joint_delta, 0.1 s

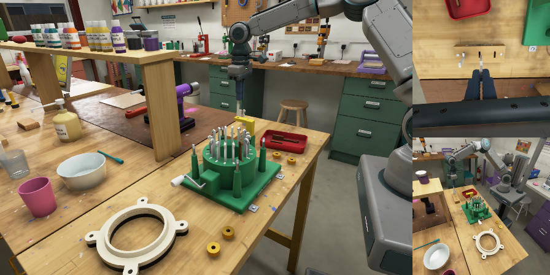R joints 55 43 53 83 -35 71 11, 587 -220 1036, 0 0 -100, 16 99 0, 4. Torso joints 532. Camera 316 643 1312, 39 -80 -44, -91 -42 -4

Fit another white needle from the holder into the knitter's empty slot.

R527466576512503552337496
